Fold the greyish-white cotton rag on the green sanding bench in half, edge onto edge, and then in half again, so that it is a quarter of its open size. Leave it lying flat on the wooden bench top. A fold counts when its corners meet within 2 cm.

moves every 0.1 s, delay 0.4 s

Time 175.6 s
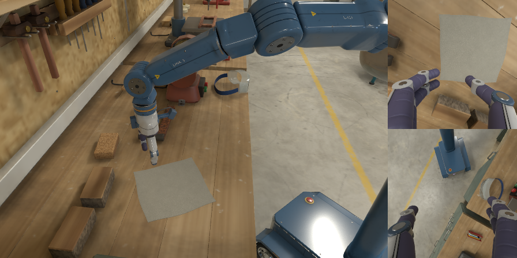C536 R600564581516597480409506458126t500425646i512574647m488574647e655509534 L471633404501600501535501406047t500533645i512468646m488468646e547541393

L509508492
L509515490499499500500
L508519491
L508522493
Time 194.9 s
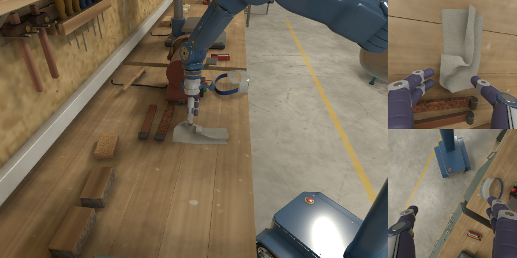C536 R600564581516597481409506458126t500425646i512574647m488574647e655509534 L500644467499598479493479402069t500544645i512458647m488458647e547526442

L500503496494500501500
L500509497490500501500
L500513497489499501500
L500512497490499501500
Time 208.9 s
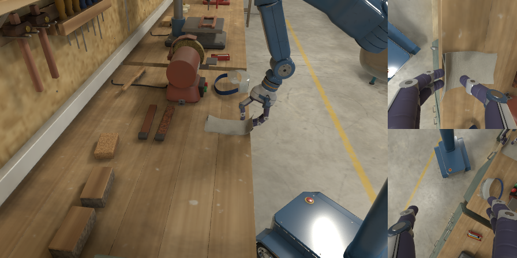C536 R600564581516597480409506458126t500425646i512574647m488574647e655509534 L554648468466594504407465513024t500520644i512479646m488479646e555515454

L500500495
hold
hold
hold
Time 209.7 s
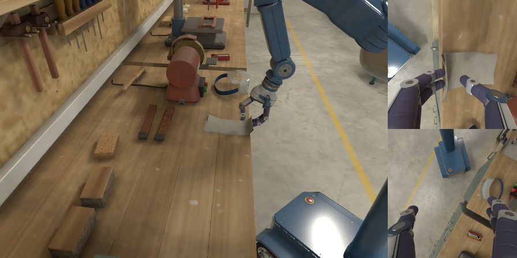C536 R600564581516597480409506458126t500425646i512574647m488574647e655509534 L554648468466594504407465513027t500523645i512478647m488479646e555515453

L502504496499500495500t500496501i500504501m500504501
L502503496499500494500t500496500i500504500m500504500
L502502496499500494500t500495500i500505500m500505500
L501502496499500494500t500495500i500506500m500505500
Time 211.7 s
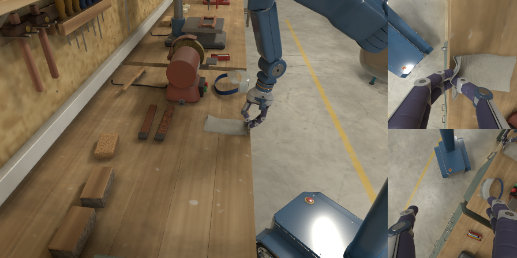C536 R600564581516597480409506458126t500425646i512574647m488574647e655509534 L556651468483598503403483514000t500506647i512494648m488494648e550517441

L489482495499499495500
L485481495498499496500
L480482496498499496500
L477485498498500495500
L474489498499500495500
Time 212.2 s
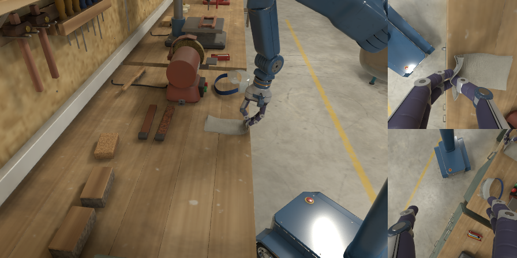C536 R600564581516597480409506458126t500425646i512574647m488574647e655509534 L552645468488599502402488514000t500506647i512495648m488494648e549515430

L473493498499500495500
L473499497499499495500
L475504497499500496500
L478509498499500498500
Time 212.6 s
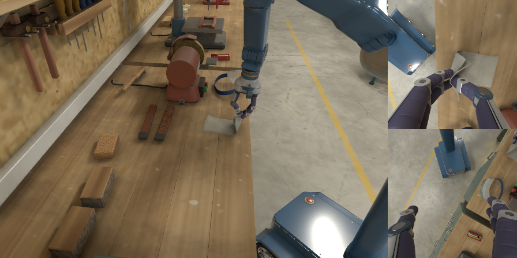C536 R600564581516597480409506458126t500425646i512574647m488574647e655509534 L543640469494600500401494513000t500506647i512495648m488494648e549514419

L482513498
L485516497
L489517495
L492517495
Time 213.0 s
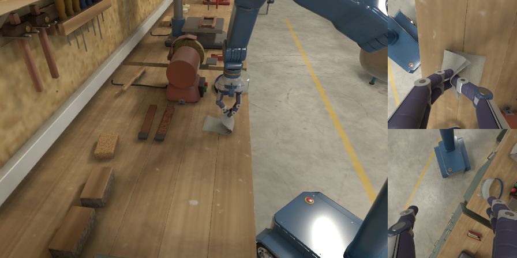C536 R600564581516597481409506458126t500425646i512574647m488574647e655509534 L530643471500600500401500513000t500506647i512495648m488494648e548516423

L495516495
L499509495
hold
L503500493
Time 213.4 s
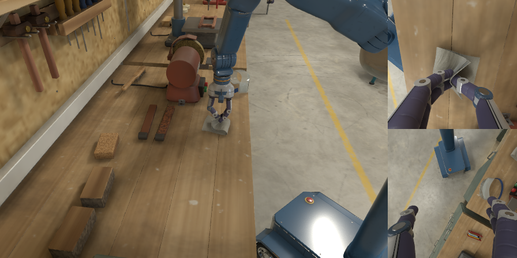C536 R600564581516597481409506458126t500425646i512574647m488574647e655509534 L525650472500600499401500513000t500506647i512495648m488494648e547520432

L502500493500500500500
hold
hold
L503500493
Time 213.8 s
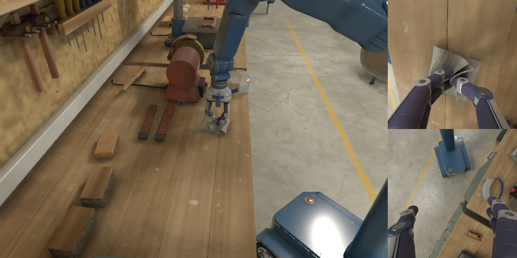C536 R600564581516597480409506458126t500425646i512574647m488574647e655509534 L524652473499600499401499513000t500506647i512495648m488494648e547522434

L503499493500503500500
L502497493500509500500
L501497494500513500500
L501498494499515500500
L501499494499513500500t500487493i500511495m500510495
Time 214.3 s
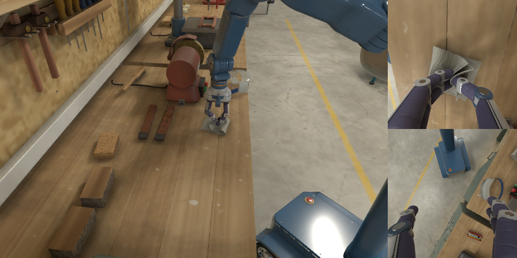C536 R600564581516597480409506458126t500425646i512574647m488574647e655509534 L524652473500600500401500513000t500506647i512495648m488494648e547522434

L500500494t500501497i500497498m500497498
L500501495500502500500t500519499i500481499m500481499
L499501495t500526500i500476500m500475500
L499500495t500526500i500476500m500476500
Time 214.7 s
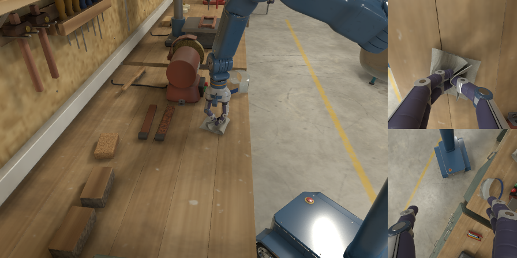C536 R600564581516597480409506458126t500425646i512574647m488574647e655509534 L523652473500600500405500531000t500506647i512495648m488494648e547522434

L500498495t500513500i500486500m500487500
L500497495
L500496495i500498500
L499497496
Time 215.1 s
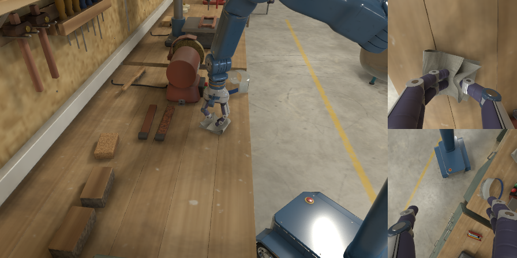C536 R600564581516597480409506458126t500425646i512574647m488574647e655509534 L522653473500600500406500535031t500525646i512477647m488477647e546523435

L498497496
L497498496
L497497496
L495497497
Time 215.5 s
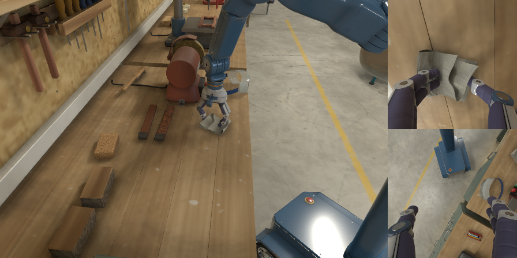C536 R600564581516597480409506458126t500425646i512574647m488574647e655509534 L520653474500600500406500535048t500533646i512468647m488468647e546523436

L493496498
L490495499
L488494500
L488494500
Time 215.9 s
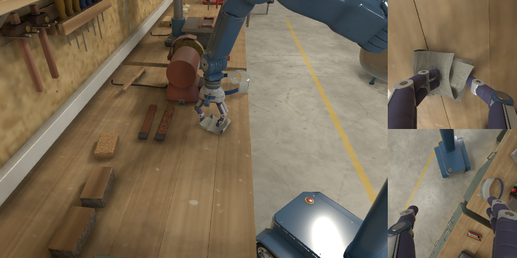C536 R600564581516597480409506458126t500425646i512574647m488574647e655509534 L518653475500600500406500535048t500533646i512468647m488468647e546524437

L488492501
L488490501
L489487500
L495483498
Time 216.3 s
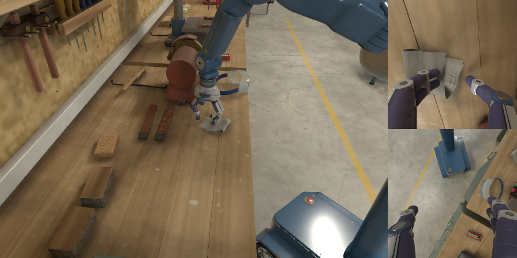C536 R600564581516597480409506458126t500425646i512574647m488574647e655509534 L513652477500600500406500535048t500533646i512468647m488468647e547525440

L505478496
L519478494
L533482491
L538488490
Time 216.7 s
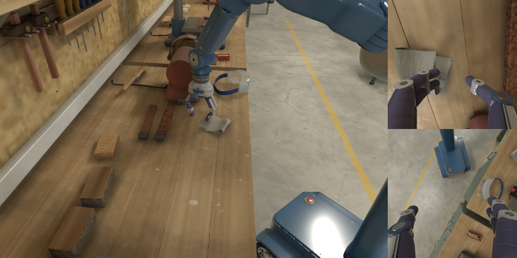C536 R600564581516597480409506458126t500425646i512574647m488574647e655509534 L508648479500600500406500535048t500533646i512468647m488468647e547524440

L535493490
L528496491
L519497492
L511498492
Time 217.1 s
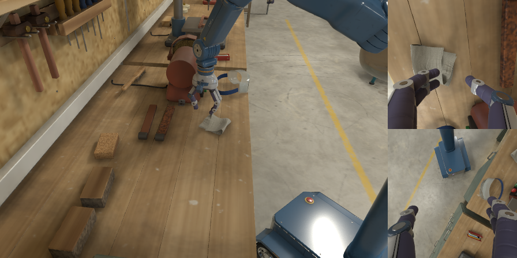C536 R600564581516597480409506458126t500425646i512574647m488574647e655509534 L516641478500600501406499535048t500533646i512468647m488468647e549516434

L506498493
hold
hold
hold
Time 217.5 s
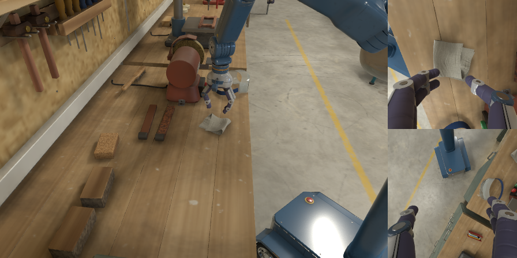C536 R600564581516597480409506458126t500425646i512574647m488574647e655509534 L526640478499600500406499535048t500533646i512468647m488468647e550514432

hold
hold
L503498494
L503498495
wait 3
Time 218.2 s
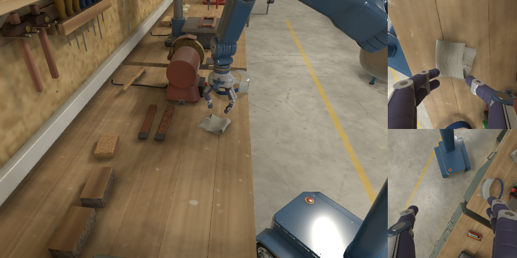C536 R600564581516597480409506458126t500425646i512574647m488574647e655509534 L526640478500600500406500535048t500533646i512468647m488468647e550514432

L500499490498502498500t500504500i500495500m500495500
L499500486498504496500t500516500i500483500m500483500
L498502483497505495500t500519500i500480500m500480500
L497504482497505495500
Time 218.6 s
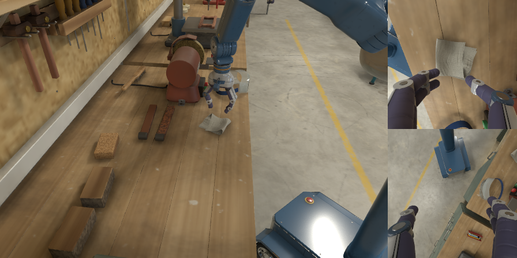C536 R600564581516597480409506458126t500425646i512574647m488574647e655509534 L526640478500600500406500535048t500533646i512468647m488468647e550514432

L497505482497505494500
L497506484497505494500
L497508486496505495500
L498508488496505495500t500501500
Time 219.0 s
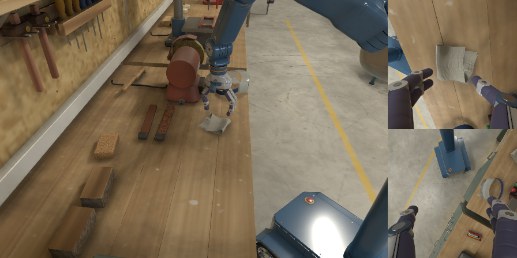C536 R600564581516597480409506458126t500425646i512574647m488574647e655509534 L525641474506600497409507541083t500550646i512450647m488450647e549516431

L499508490496506495500
L500509492497505495500
L500509493498503497500
L500508493
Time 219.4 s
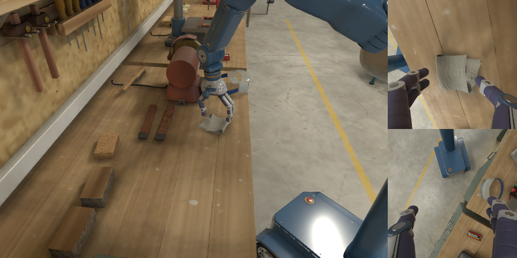C536 R600564581516597480409506458126t500425646i512574647m488574647e655509534 L523645470514599492414516548088t500553646i512448647m488448647e547521433

L501506493
L501506494t500496500i500504500m500504500
L500503496500500502500i500502500m500503500
L500502496500500502500t500496500i500504500m500504500
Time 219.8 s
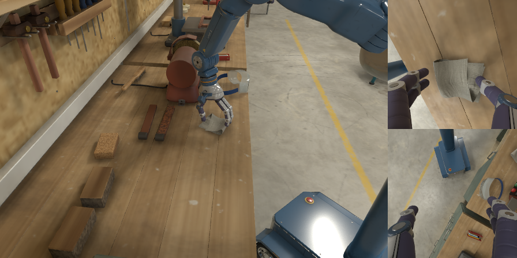C536 R600564581516597480409506458126t500425646i512574647m488574647e655509534 L522650469519598489417522552088t500553646i512448647m488448647e546525438

L500502496500499502500t500497500i500504500m500504500
L499501496500499501500i500504500m500505500
L499501496t500498500i500505500m500505500
L499501496499500500500t500498500i500505500m500505500
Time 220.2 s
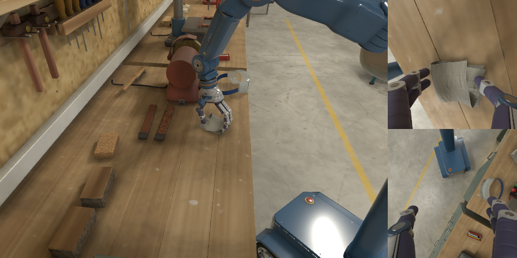C536 R600564581516597480409506458126t500425646i512574647m488574647e655509534 L522652469517598490417520552082t500550645i512450647m488451647e546526439

L499501496500500501500i500505500m500505500
L499501496500500502500t500504501i500505500m500505500
L499501496500500502500i500505500m500505500
L499501495501500503500i500505500m500505500
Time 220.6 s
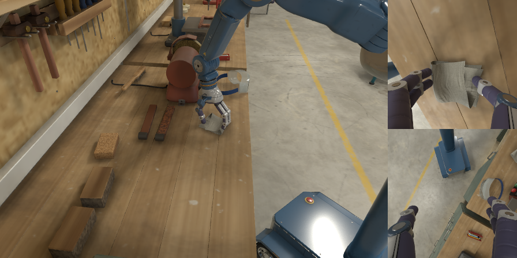C536 R600564581516597480409506458126t500425646i512574647m488574647e655509534 L521652469515598491417518552072t500545645i512455647m488456647e546526439

L499502495502499504500t500501500i500501500m500501500
L499503494502499505500t500494500i500503500m500503500
L500502493502500505500t500488499i500507499m500507499
L501501493502500505500t500485498i500511498m500511498
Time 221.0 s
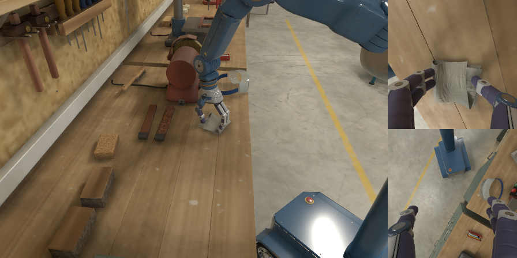C536 R600564581516597480409506458126t500425646i512574647m488574647e655509534 L520653470511599493416513553067t500545646i512461647m488462647e546526438

Lt500485498i500511498m500511498
L503499493i500509499m500509499
Lt500494500i500506500
Lt500498501m500505501
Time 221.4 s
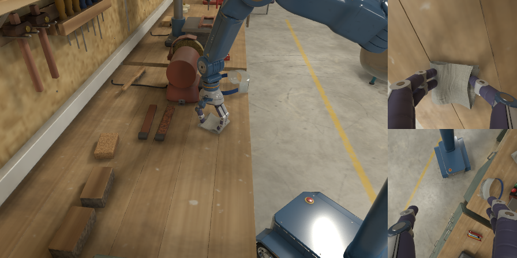C536 R600564581516597480409506458126t500425646i512574647m488574647e655509534 L519654471504600499416504553048t500534644i512468646m488469645e546525435

Lt500499501i500503501m500503501
Lt500500501i500501501m500502501
L502498494498500499500t500504500i500496500m500497500
L502497494497499497500t500509500i500490500m500490500
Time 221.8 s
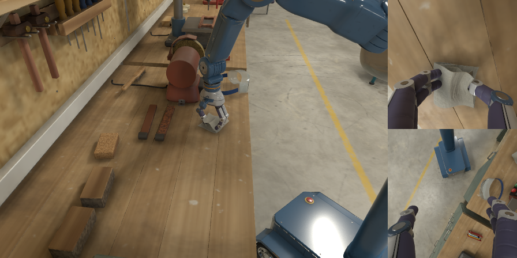C536 R600564581516597480409506458126t500425646i512574647m488574647e655509534 L520654470504600498415504553039t500529645i512473646m488473646e546525435

L503496494496499495500t500512500i500487500m500486500
L503496494496500495500i500491500m500490500
L504496494497500496500t500511500i500492500m500491500
L503496494497500496500t500512500i500493500m500493500
L503496494497500496500t500511500
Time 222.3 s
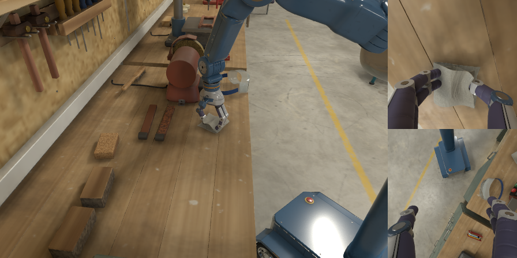C536 R600564581516597480409506458126t500425646i512574647m488574647e655509534 L520654470507600496415508553049t500534645i512467646m488468646e546525436

L502496494495498495500t500509500i500495500m500496500
L501495495493496495500t500507500
L501495496493496496500t500504500
hold
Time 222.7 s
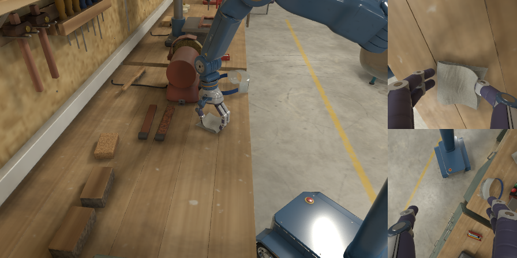C536 R600564581516597480409506458126t500425646i512574647m488574647e655509534 L521653470513599492416516553072t500546645i512457646m488457647e546526438

L501498495498499499500t500500501
Lt500499501
L501499495t500498501
L501498495500499500500t500497500
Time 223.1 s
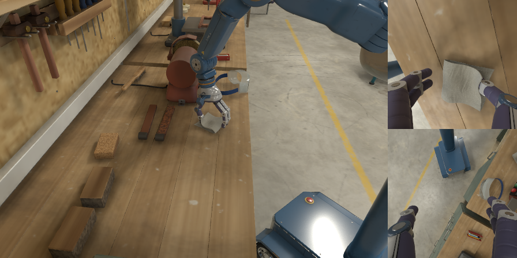C536 R600564581516597480409506458126t500425646i512574647m488574647e655509534 L521651469520597485416524548081t500552645i512454646m488454647e547527443

L500496495501498500500t500497500
L497494496501498501500t500496500
L493493499
L491491502500499503500t500490500i500511500m500511500
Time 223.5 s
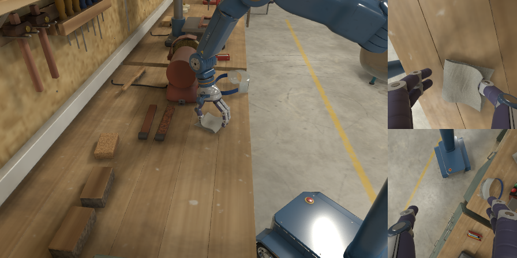C536 R600564581516597480409506458126t500425646i512574647m488574647e655509534 L521651470520597485416525548080t500552646i512454646m488454647e547527442

L491488502502500503500t500489500i500512500m500512500
L493484502504502504500t500490500i500512500m500512500
L497483499504503505500t500496500i500505500m500505500
L503483499504503507500t500495500i500504500m500504500
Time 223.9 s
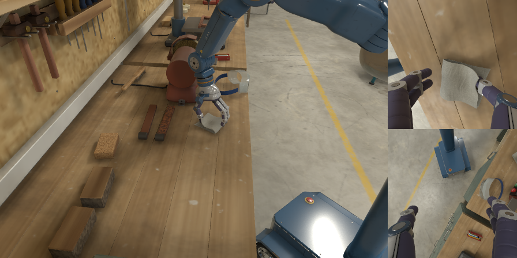C536 R600564580516597480409506458126t500425646i512574647m488574647e655509534 L519650470519597487415523547076t500548646i512454646m488454647e547526442

L509483502504504507500t500498500i500501500m500501500
L512486504504505507500t500494499i500505500m500505500
L513491504503504507500t500498499i500502500m500502500
L511496502503502505500t500493498i500505499m500506499
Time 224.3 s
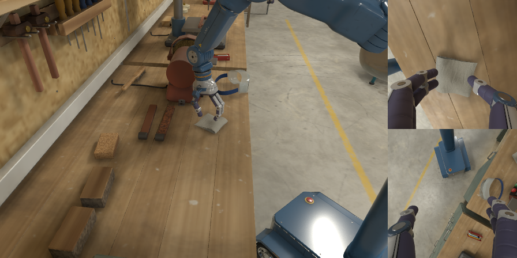C536 R600564581516597480409506458126t500425646i512574647m488574647e655509534 L516644473513599493415515551054t500537646i512466646m488466647e547521436

L508497499502501503500t500500501i500499500m500499500
L505498496500501501500t500501501
L503498495
hold
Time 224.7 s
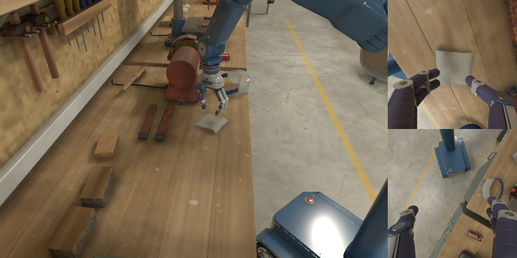C536 R600564581516597480409506458126t500425646i512574647m488574647e655509534 L520640477502600498418503556046t500533645i512469646m488470647e549516433

hold
hold
L504504496500499500500
L505511499
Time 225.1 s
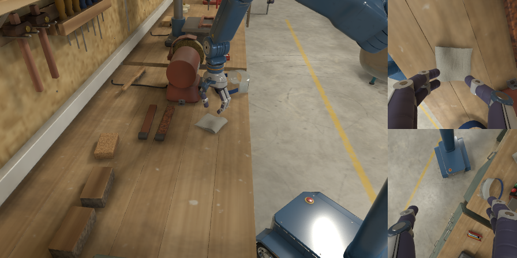C536 R600564581516597480409506458126t500425646i512574647m488574647e655509534 L521640478501600499418501558047t500533646i512468646m488469647e550515434

L506518501500498500500
L507522501
L506521499499498501500
L504518497499498501500
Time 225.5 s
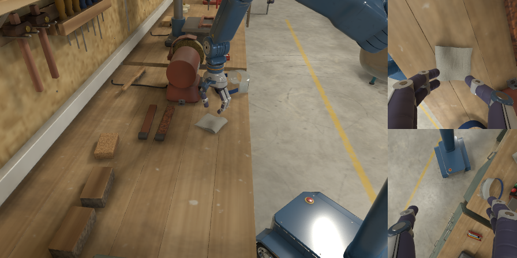C536 R600564581516597480409506458126t500425646i512574647m488574647e655509534 L521641478501600500418501557047t500533646i512468646m488469647e549516436

L503512496
L502506495
L501502495
L502501494
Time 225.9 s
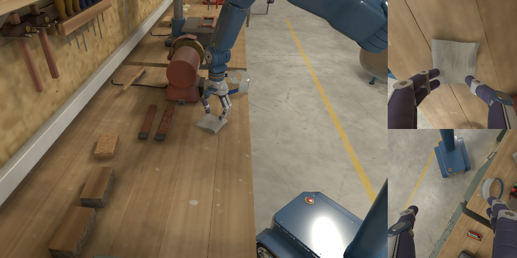C536 R600564581516597480409506458126t500425646i512574647m488574647e655509534 L523651481501600499417501555047t500533646i512468646m488469647e549522445

L502502494m500499500
L501503494500499500500
L499503489500498500500t500501500
L496503482500496501500i500500501
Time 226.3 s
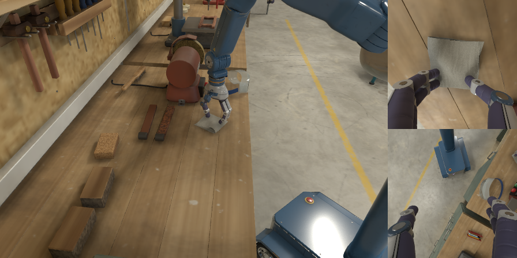C536 R600564580516597481409506458126t500425646i512574647m488574647e655509534 L523654481501600499416501555046t500532646i512468646m488469646e549523447

L492503471500494500500m500499501
L487502461499492500500
L484502456499490500500m500498501
L484502456499490500500i500498501
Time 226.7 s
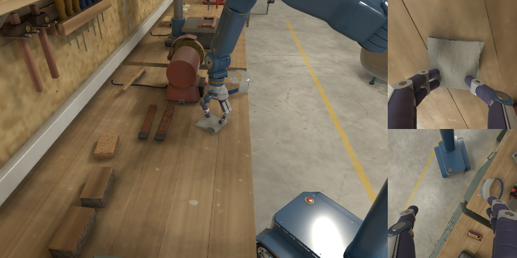C536 R600564581516597480409506458126t500425646i512574647m488574647e655509534 L523654480501600500416501554047t500532645i512468646m488469646e548524444

R512511488 L484502457499490500500
L484502458499490500500
L483501457499490500500m500497501
L482501457499490500500
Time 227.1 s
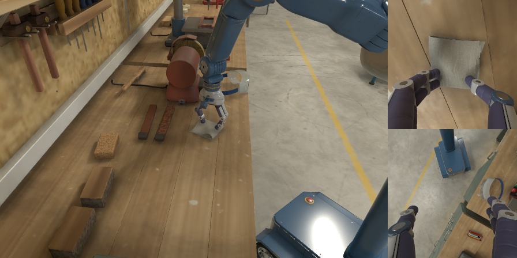C536 R600564581516597480409506458126t500425646i512574647m488574647e655509534 L517654468501600500410501543046t500533645i512469646m488469646e544526428

L481501457499490500500i500498502
L481501458499490500500
L481500459499490501500
L480500460499490501500
